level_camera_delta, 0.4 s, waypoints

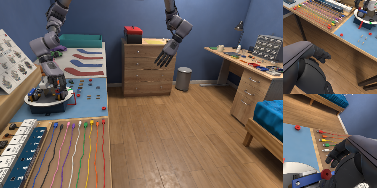R -417 417 830, -7 100 -5, 84 3 -55, 36, tips 15 22 124, 23 72 125, 5 72 125, -11 40 66, -27 38 59. L 135 300 1080, -36 81 47, 40 -32 86, 96, tips 15 12 123, 26 -105 124, 5 -106 125, -16 -106 122, -40 -102 103. Base. Camera 568, 2 46 89, 100 -5 0

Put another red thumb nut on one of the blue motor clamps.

R500460499500500500501t500500500i500499500m500500500r500500500l500500500 L500500500
